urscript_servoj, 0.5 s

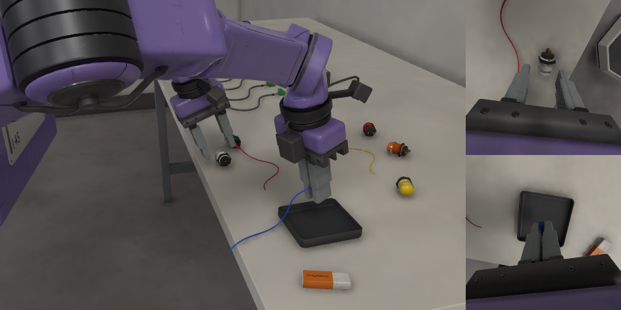R joints 123 30 55 94 -47 -71 -138, 566 -109 67, 19 12 -97, 51 -86 0, 7. L joints 131 39 51 130 66 77 -12, 431 143 34, 31 8 -95, -91 -26 -32, 43. Torso joints 664. Camera 391 -768 437, 7 90 -42, 100 -8 -1
servoj([2.1396, 0.5170, 0.9557, 1.6347, -0.8240, -1.2393, -2.4138]) # right
rq_move(236) # right
servoj([2.2911, 0.6892, 0.8854, 2.2730, 1.1582, 1.3445, -0.2010]) # left
rq_move(139) # left
set_torso([0.664])

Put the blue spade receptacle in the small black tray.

servoj([2.0616, 0.5160, 0.9313, 1.6421, -0.9270, -1.1510, -2.4060]) # right
rq_move(255) # right
servoj([2.5626, 0.8973, 0.8984, 2.3732, 1.3050, 1.5335, -0.4515]) # left
rq_move(56) # left
